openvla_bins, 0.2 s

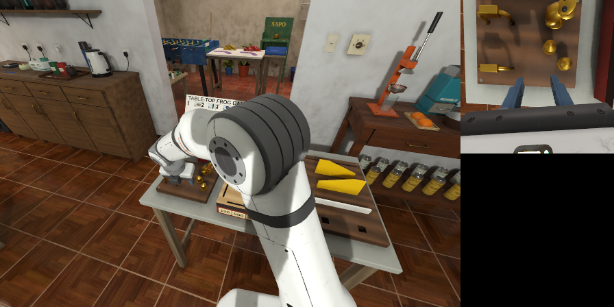R -176 108 708, 5 51 86, 99 10 -12, 44. Base. Camera 603, 0 -77 -63

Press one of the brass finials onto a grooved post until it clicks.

128 128 128 128 128 128 101 128 128 128
